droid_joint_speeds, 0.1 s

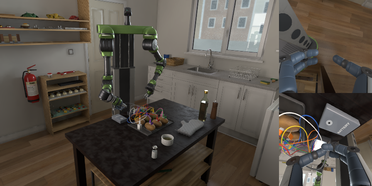R joints 18 -3 102 61 -102 137, 388 -172 883, -37 50 -78, -66 -73 -16, 0, tips 0 -6 128, 12 -1 127, -12 13 131. L joints -55 -60 111 17 -103 -23, -98 299 762, -50 -16 -85, -45 89 10, 34, tips 0 26 129, 12 -25 131, -12 -25 130. Torso joints 668. Base. Camera 1840 -630 1549, -87 37 -32, 39 92 2

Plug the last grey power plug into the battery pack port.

[-0.02, 0.04, -0.39, -0.09, 0.16, -0.31, 1.00, 0.000, 0.011, 0.008, 0.000, 0.000, 0.000, 0.000, -0.009, 0.000, 0.00, 0.00, 0.00, 0.00, 0.00, 0.00, 0.73, 0.000, 0.000, 0.000, 0.000, 0.000, 0.000, 0.000, 0.000, 0.000, 0.000, 0.000, 0.000, 0.00]
